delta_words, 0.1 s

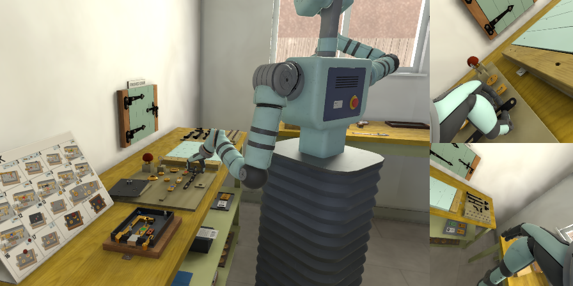R 497 63 1627, 0 100 -1, -60 0 80, 81, tips 13 -10 103, 18 89 104, 3 90 105. L -72 475 1214, 3 99 13, 98 0 -21, 6, tips 15 -25 91, 15 -51 92, 5 -37 63. Base. Camera 478, 1 27 96, 100 -2 0

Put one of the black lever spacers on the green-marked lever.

R right 0 L down 1 close 3t500497499i500502499m500500498 B500500500
